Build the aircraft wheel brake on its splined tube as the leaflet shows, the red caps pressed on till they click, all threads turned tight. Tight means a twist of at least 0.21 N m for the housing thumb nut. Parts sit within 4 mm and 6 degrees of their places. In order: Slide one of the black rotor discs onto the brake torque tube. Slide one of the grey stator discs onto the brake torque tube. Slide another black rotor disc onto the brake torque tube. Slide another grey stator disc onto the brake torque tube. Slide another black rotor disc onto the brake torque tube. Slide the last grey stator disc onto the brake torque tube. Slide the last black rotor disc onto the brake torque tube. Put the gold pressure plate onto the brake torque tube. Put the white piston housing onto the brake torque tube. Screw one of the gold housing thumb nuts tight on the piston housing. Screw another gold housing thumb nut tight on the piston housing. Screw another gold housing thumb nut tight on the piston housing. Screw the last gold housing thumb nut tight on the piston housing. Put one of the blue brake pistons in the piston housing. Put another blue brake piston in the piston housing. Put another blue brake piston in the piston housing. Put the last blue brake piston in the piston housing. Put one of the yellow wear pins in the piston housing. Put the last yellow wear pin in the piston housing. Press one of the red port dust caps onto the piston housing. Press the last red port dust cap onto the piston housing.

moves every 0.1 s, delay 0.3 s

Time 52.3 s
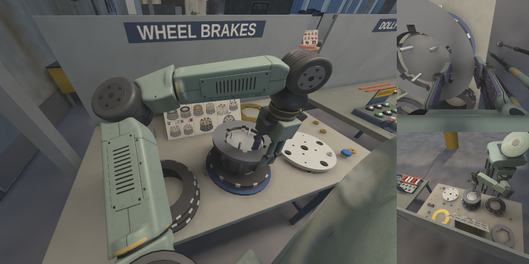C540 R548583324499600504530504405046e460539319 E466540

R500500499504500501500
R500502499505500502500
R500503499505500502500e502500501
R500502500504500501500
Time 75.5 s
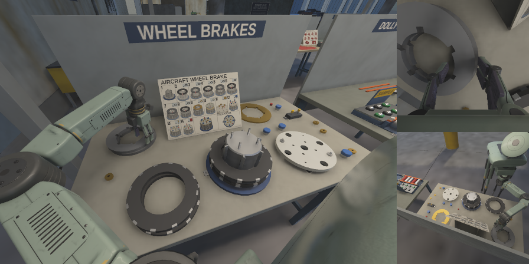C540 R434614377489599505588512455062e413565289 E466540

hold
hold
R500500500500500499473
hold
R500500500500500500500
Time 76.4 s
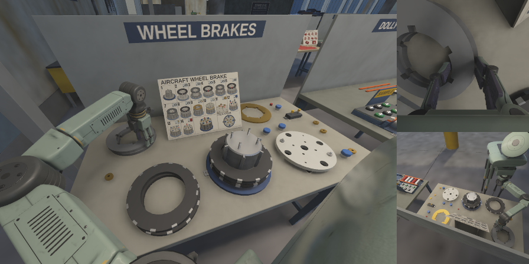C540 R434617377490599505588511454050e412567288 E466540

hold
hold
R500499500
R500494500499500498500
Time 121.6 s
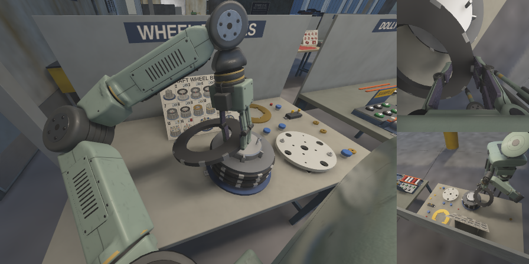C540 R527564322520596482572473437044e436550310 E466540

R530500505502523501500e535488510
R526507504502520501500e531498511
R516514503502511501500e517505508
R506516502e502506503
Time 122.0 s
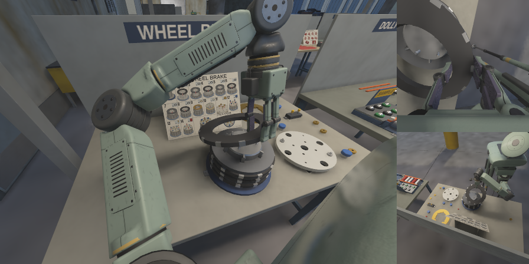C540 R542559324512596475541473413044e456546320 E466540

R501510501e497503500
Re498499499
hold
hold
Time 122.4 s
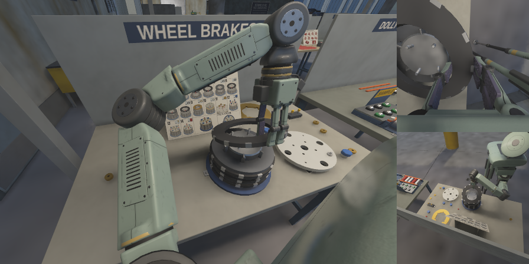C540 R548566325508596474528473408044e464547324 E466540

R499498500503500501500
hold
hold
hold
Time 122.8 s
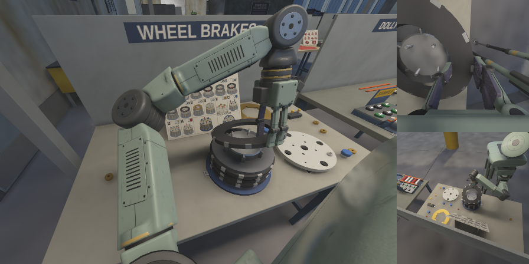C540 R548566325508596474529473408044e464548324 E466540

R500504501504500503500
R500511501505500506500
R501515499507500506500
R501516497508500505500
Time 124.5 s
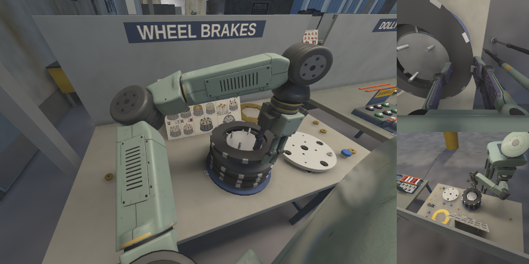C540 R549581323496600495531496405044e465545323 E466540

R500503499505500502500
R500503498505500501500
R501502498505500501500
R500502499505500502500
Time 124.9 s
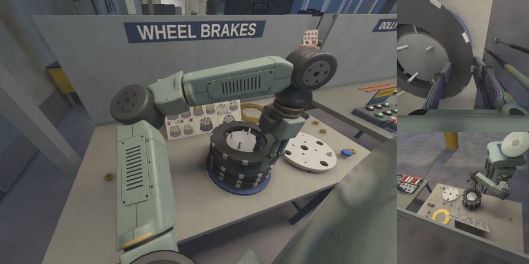C540 R549582322494600499531501405044e465545323 E466540

R500503499505500502500
R500503499505500502500
R500502499505500502500
R501502499505500501500
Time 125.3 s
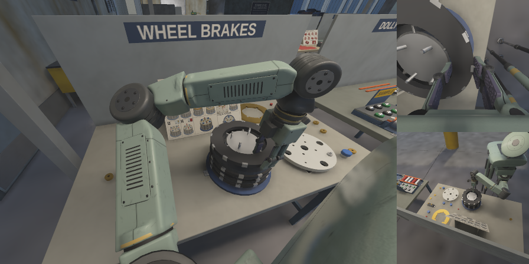C540 R549585322493600503531505405044e465544323 E466540

R500500500504500501500
hold
hold
hold
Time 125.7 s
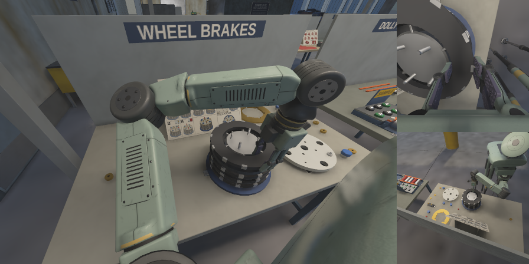C540 R549587321492599507531510405044e466543322 E466540

R499498504
R498498507
R497498509
R497500510502500500510
R497501510503500501505
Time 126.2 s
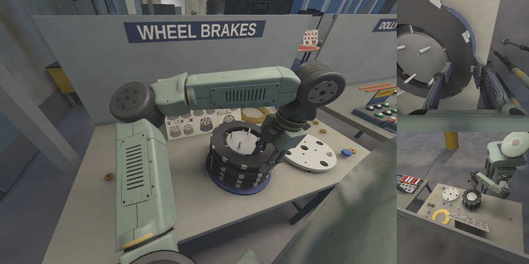C540 R549587322492599507530510405044e466543323 E466540

hold
R498502505503500501500
hold
hold
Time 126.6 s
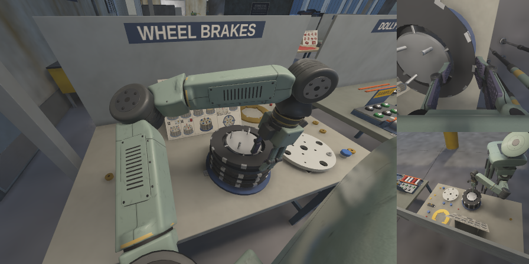C540 R549587323492600506531508405056e465544323 E466540

R497501506503500500500
R497500505509500500500
R497499504516500499500
R498499503518500501507
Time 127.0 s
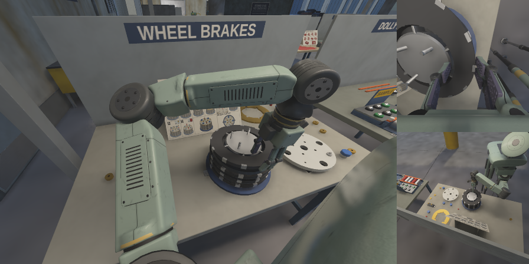C540 R549587323492599506530508405053e465544323 E466540

R498499503517500504490
R499501500516500506500e513482494
R500503498516500506500e517490499
R499508499511500504482e515504506
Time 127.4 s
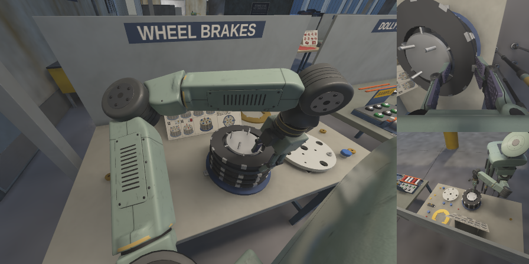C540 R549586322493597523530524408053e464539320 E466540

R499513502e507510508
R498514504e503508505
R497512506
R497508507
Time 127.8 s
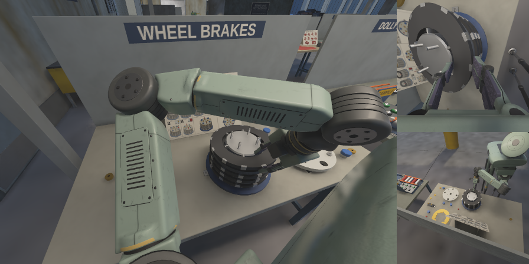C540 R550587320488590541528543414042e470536320 E466540

R497504507502499501500
R497502507
hold
R498502506
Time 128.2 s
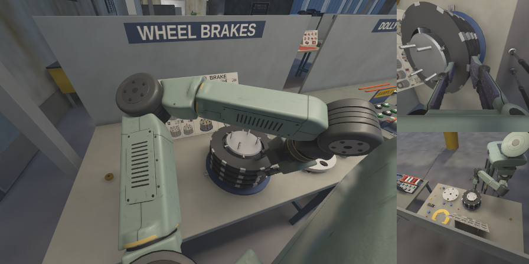C540 R550590319488591540527542414033e471538322 E466540

R500501498
R502498490501500500500
R504492486491500497500
R505487486482500494500
R503487490480500494500
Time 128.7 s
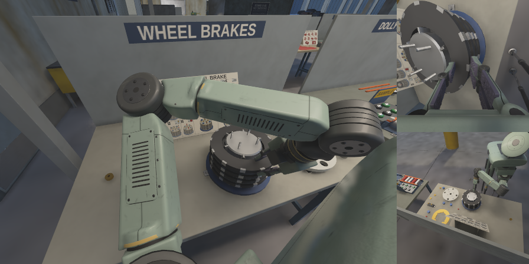C540 R550591318487590541528543414031e472538322 E466540

R502489494484500495500
R501493497491500497500
hold
hold
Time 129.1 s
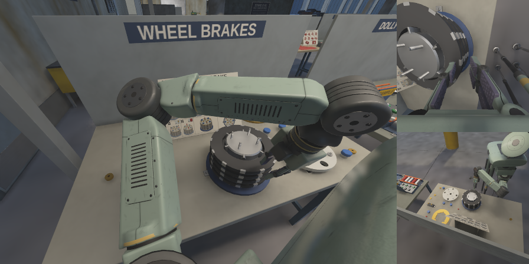C540 R552586313493597522530523407031e470542323 E466540

hold
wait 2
R500501500
hold
R500501500
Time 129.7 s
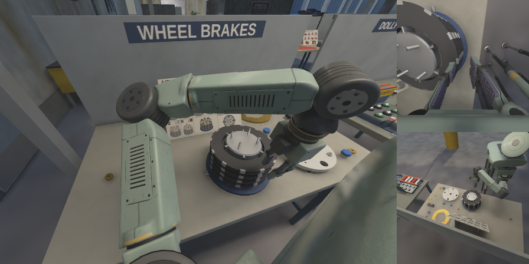C540 R552584312496599514531514406030e469544324 E466540

hold
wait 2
B499498500
B499496501
B498493502
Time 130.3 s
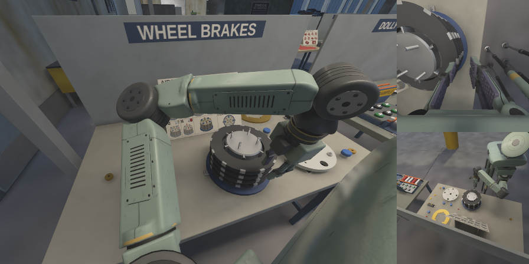C540 R552584312496599514531514406030e469544324 E466540

B498490503
B497487504
B496484504
B495482505
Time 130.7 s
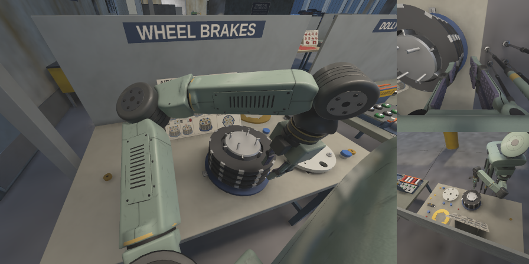C540 R552584312496599514531514406031e468544324 E466540

B494479506
B494476507
B493473507
B493472508
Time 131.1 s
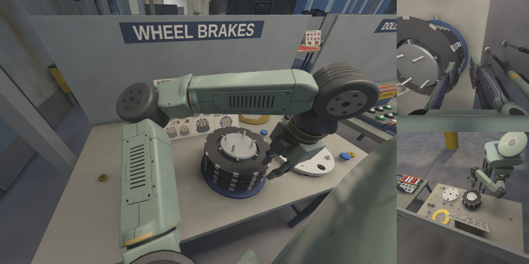C540 R552584312496599514531514406030e468544323 E466540

B492469509
B492467509
B491465510
B491463510
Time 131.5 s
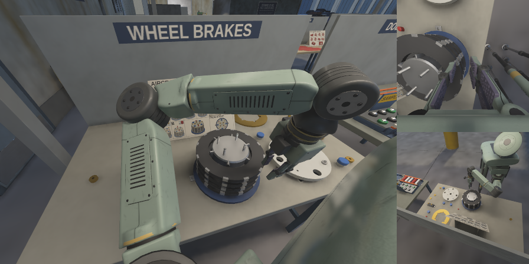C540 R552584312496599514531514406031e467544323 E466540

B490462511
B490460511
B490459512
B489457512
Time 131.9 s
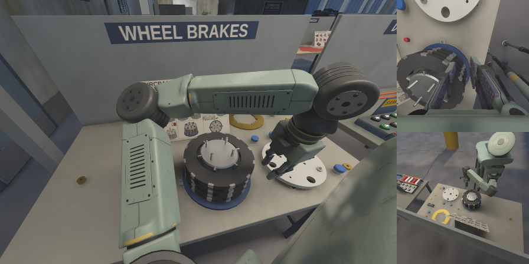C540 R552584312496599514531514406030e467544323 E466540

B489457512
B489455512
B489456512
B489455513
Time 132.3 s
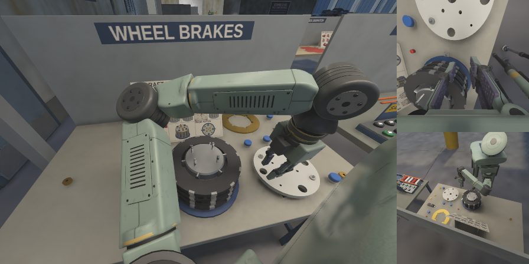C540 R552584312496599514531514406030e467544323 E466540

B488454513
B489455513
B489454513
B489454513
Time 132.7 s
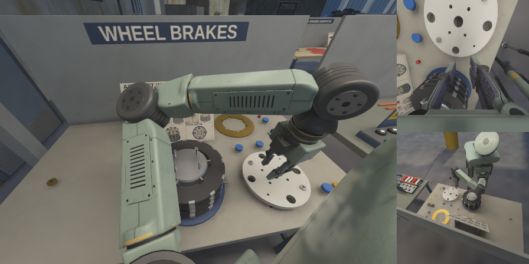C540 R552584312496599514531515406031e467544323 E466540

B489456512
B489456512
B489456512
B489458512
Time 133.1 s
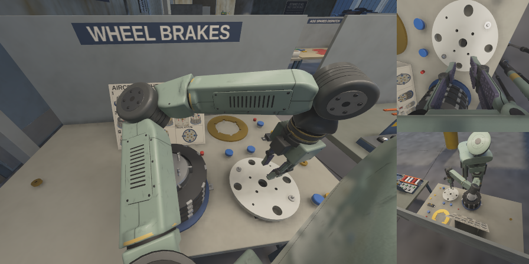C540 R552584312496599514531514406031e467544323 E466540

B489460512
B490461511
B491462510
B491464510
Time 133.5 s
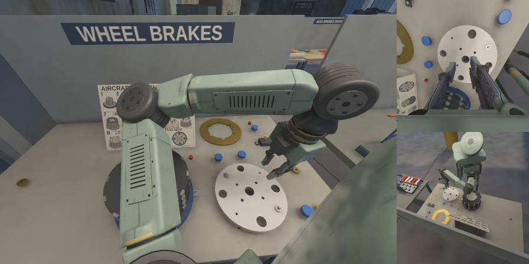C540 R552584312496599514531514406031e467544323 E466540

B492467509
B492469509
B492471508
B493472508
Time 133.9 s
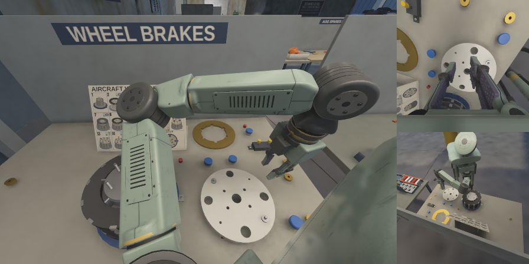C540 R552584312496599514531514406030e467544323 E466540

B494475507
B494477506
B495480506
B496483505
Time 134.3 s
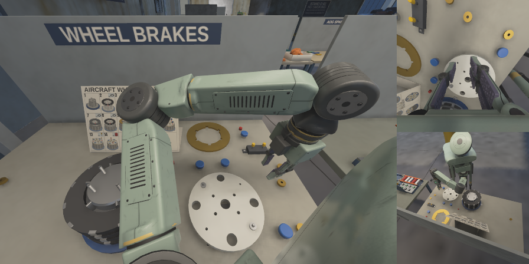C540 R552584312496599514531515406030e467544323 E466540

B496486504
B497488503
B498491502
B498494502
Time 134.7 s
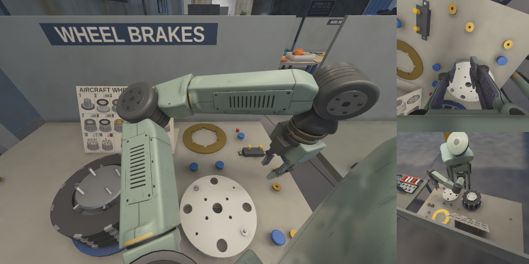C540 R552584312496599514531514406031e468544323 E466540

hold
hold
hold
hold
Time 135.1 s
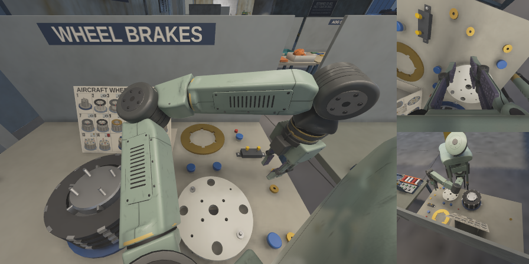C540 R552584312496599514531514406031e468544324 E466540

hold
R499500501500500500540
R496502509500501500500
R491505519499502500500
R485508531498502500500
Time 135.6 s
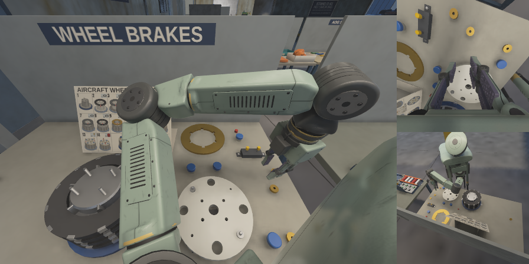C540 R552584312496599514531515406031e468544324 E466540

R480510542497503499500e471508493
R476512549497504499500e471508492
R474512552498505500500
R474513553498505500500e478507493
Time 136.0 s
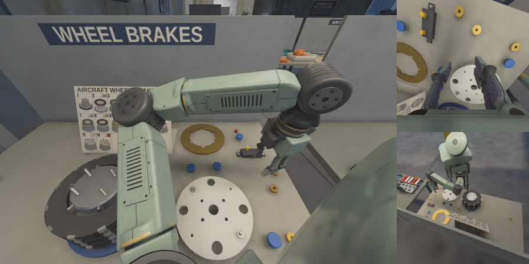C540 R548586320496599513529513405054e463548324 E466540

R474513554498505499500e483502492
R473513555498505499500
R474513554498504499500
R474513556498504500500
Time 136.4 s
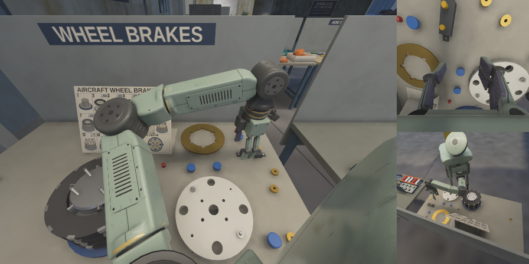C540 R538592342498600508522508403071e452552321 E466540

R474513553498505500500
R474514555498505500500
R475513553498505500500
R475514554498505500500
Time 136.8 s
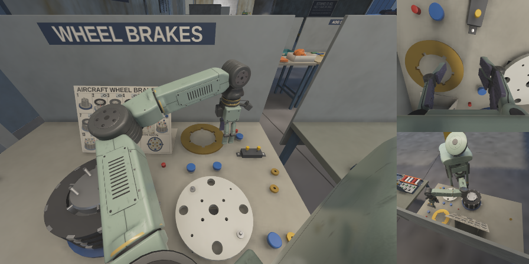C540 R526597366500600503516503401071e449556321 E466540

R475516553498504500500
R478520548498504500500
R482522541499504500500
R487519531500503500500
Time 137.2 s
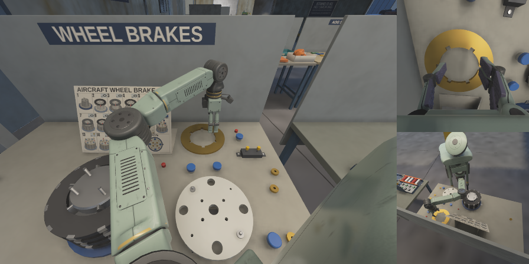C540 R514603390500600498508498400070e455561325 E466540

R492512520
R497506510
hold
hold
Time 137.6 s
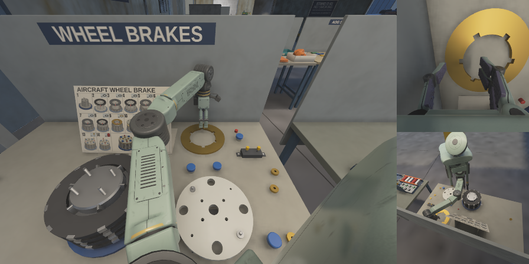C540 R505612407501600495503495400070e467565330 E466540

R501500500
hold
hold
hold
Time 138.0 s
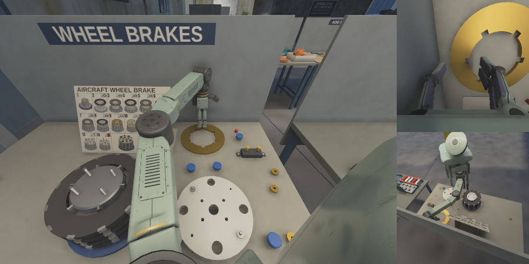C540 R504613410500600496502496400071e469566331 E466540

R502508502499500500495
R503516505
R502519504
R500517501
R500510500
